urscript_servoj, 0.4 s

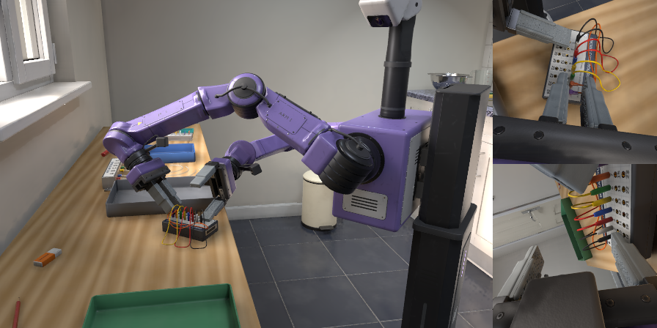R joints 84 -17 89 68 120 24 -137, 358 394 87, -16 95 -28, 0 -29 -96, 90. L joints 122 -2 -40 68 65 -134 20, 437 418 64, -70 -10 -71, -14 99 0, 20. Torso joints 571. Camera -269 1091 459, 56 -78 -29, -81 -58 0
servoj([1.4611, -0.3054, 1.5528, 1.1812, 2.0914, 0.4154, -2.3892]) # right
rq_move(12) # right
servoj([2.1317, -0.0360, -0.6941, 1.1929, 1.1305, -2.3423, 0.3552]) # left
rq_move(201) # left
set_torso([0.571])

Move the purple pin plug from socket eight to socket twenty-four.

servoj([1.4499, -0.3251, 1.5388, 1.1450, 2.0932, 0.4434, -2.3970]) # right
rq_move(0) # right
servoj([2.1221, -0.0238, -0.6907, 1.1779, 1.1339, -2.3474, 0.3560]) # left
rq_move(255) # left
set_torso([0.569])
